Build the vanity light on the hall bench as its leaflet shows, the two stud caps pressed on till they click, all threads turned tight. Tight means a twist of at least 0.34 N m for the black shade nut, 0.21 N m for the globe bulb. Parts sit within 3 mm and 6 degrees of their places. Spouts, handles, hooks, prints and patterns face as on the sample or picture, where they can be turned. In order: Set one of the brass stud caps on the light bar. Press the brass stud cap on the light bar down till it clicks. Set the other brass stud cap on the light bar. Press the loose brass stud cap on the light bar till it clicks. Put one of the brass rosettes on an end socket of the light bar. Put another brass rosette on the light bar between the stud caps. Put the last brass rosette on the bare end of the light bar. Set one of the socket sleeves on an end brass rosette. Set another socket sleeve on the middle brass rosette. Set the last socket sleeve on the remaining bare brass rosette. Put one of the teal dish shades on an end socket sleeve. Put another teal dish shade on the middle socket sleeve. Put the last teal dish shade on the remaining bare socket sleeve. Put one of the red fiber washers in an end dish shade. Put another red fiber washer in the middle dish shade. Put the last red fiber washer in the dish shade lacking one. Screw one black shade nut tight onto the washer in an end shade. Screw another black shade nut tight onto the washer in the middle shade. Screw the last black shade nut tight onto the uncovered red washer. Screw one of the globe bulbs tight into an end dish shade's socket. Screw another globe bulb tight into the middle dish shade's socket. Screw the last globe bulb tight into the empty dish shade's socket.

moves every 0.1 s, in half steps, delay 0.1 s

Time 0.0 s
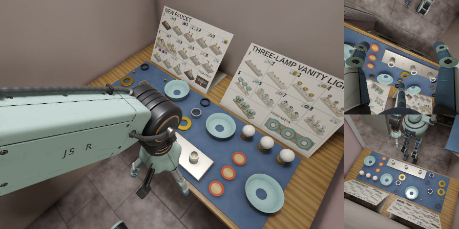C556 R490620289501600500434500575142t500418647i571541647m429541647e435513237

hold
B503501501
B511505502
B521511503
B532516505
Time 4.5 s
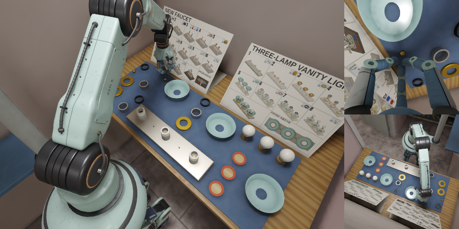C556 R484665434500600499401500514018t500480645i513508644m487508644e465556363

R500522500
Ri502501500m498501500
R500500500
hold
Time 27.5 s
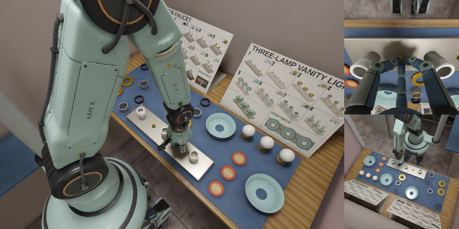C556 R501668328500600500472500596002t500491647i509505647m493504647e479522316

Rt500505500i496497500m504498499
R500502500t500502499i498499499
R500504500t500506497i494497497m507495496
R500510500
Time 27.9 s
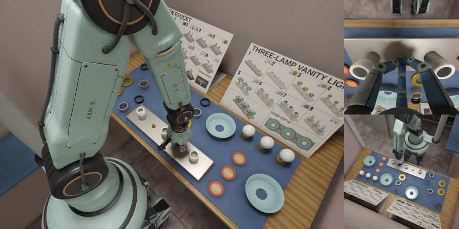C556 R501669328500600500472500596000t500493647i508504647m494504648e479523316

R500514500m508495496
R500518500t500508496i491495495m511493494
R500522500
R500522498
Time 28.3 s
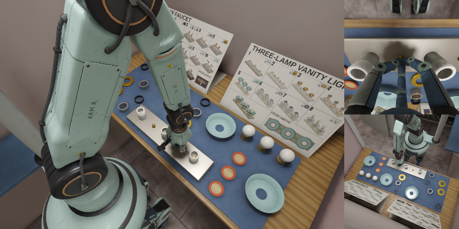C556 R500670328500600501472500596000t500494647i507504646m493504648e480523317

hold
hold
R500504500t500504498i495497498m508495495
R500484500t500484502i511507502m490505500
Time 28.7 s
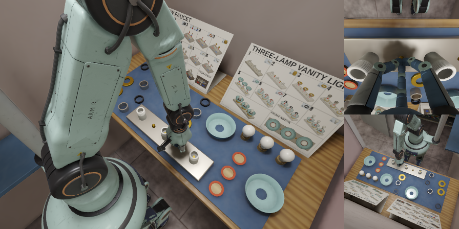C556 R500669328500600501472499596000t500494647i507504646m494504648e480523316

R500446500t500465502i532518502m468518500
R502414506500498500500t500456500i539523501m461522500
R506420536500492500500t500467498i531518499m467519499
R512446573498486500500t500482497
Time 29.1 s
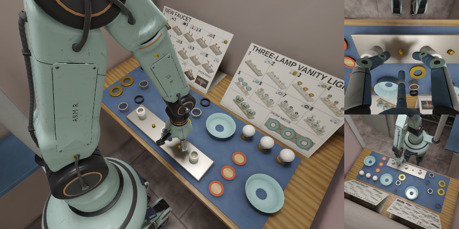C556 R501655331501600501470500595079t500452648i541524648m460523648e468515309

R519476597498478502500
R521502603500474502500m497502499
R517530597502470500500
R513554587502472500500
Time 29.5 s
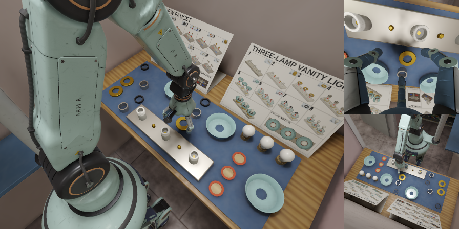C556 R505655352500600499453501588094t500445646i548528647m452528647e471520319

R511576563502476500500
R506588536502482500500
R503574514502490500500
R500552502
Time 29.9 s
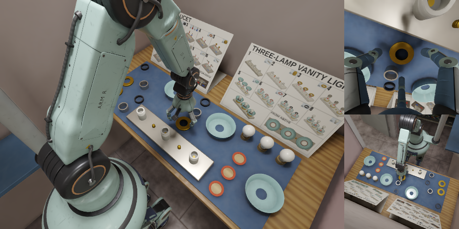C556 R507671361499600499441500581095t500445646i548528647m452528647e480531332

R500524500
R500510500
hold
R500500498
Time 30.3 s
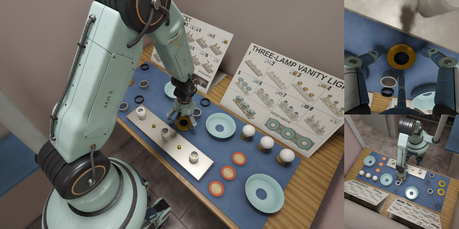C556 R507674361500600500441500581095t500445646i548528647m452528647e482533334

hold
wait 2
R500514498t500513500i490494500m510494500
R500528498
R500526498t500511500i490494500m510494500
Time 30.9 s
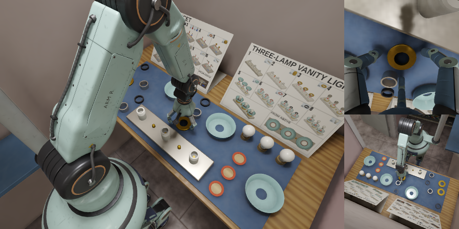C556 R507676361500600500441500581084t500451647i544525647m456525647e483535335

R500514500t500502499i496498499m504498499
Rt500506499i492495498m508495498
Rt500509499i488493498m512493498
Rt500509499
